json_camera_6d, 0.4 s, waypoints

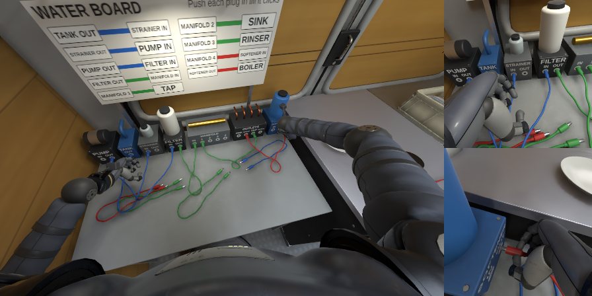R 357 -87 882, -18 21 96, 98 -3 19, 3, tips 18 33 106, 18 57 109, 7 45 63, -10 44 56, -22 42 51. L -339 96 621, 44 32 84, 46 72 -52, 14, tips 17 -27 106, 17 -67 108, 7 -43 75, -10 -40 66, -22 -39 59. Base. Head -6 54. Camera 703, 0 -58 -81
{"right": {"position": [0.357, -0.087, 0.882], "rotation": [-0.070, -0.978, 0.198, 0.982, -0.032, 0.188], "gripper": 0.003, "thumb": [0.018, 0.033, 0.106], "index": [0.018, 0.057, 0.109], "middle": [0.007, 0.045, 0.063], "ring": [-0.010, 0.044, 0.056], "little": [-0.022, 0.042, 0.051]}, "left": {"position": [-0.339, 0.096, 0.621], "rotation": [0.772, -0.611, -0.175, 0.456, 0.723, -0.518], "gripper": 0.014, "thumb": [0.017, -0.027, 0.106], "index": [0.017, -0.067, 0.108], "middle": [0.007, -0.043, 0.075], "ring": [-0.010, -0.040, 0.066], "little": [-0.022, -0.039, 0.059]}, "base": [0.000, 0.000, 0.000], "head": [-0.099, 0.948]}

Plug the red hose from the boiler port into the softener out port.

{"right": {"position": [0.354, -0.096, 0.888], "rotation": [-0.045, -0.991, 0.123, 0.983, -0.022, 0.184], "gripper": 0.000, "thumb": [0.018, 0.040, 0.103], "index": [0.020, 0.048, 0.103], "middle": [0.007, 0.045, 0.063], "ring": [-0.010, 0.044, 0.056], "little": [-0.021, 0.042, 0.051]}, "left": {"position": [-0.338, 0.096, 0.621], "rotation": [0.772, -0.612, -0.175, 0.456, 0.723, -0.519], "gripper": 0.014, "thumb": [0.017, -0.027, 0.106], "index": [0.017, -0.066, 0.108], "middle": [0.007, -0.043, 0.075], "ring": [-0.010, -0.040, 0.066], "little": [-0.021, -0.039, 0.059]}, "base": [0.000, 0.000, 0.000], "head": [-0.100, 0.948]}
